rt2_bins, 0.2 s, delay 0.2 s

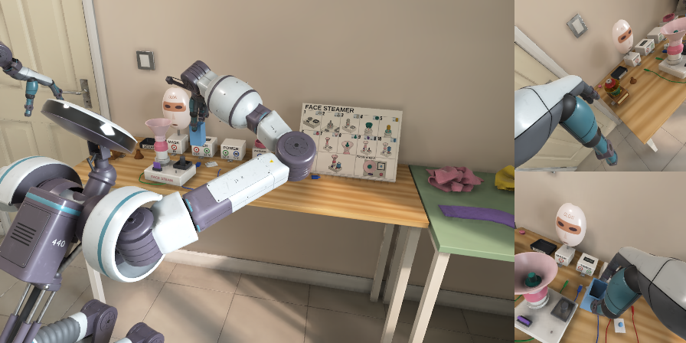R 708 20 232, -1 17 -99, 97 23 3, 26, tips 21 25 153, 22 88 154, 9 55 79. L 447 556 275, 0 0 -100, -100 0 0, 119, tips 21 14 152, 30 -130 154, 6 -130 154. Base. Camera -417 -834 722, 79 41 -44, 47 -88 3

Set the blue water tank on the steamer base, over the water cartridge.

0 122 140 112 127 128 123 233 128 128 128 128 128 128 128 128 128 128 128 128 128 128 128 0 128 128 128 128 128 128 128 128 128 128 128 128
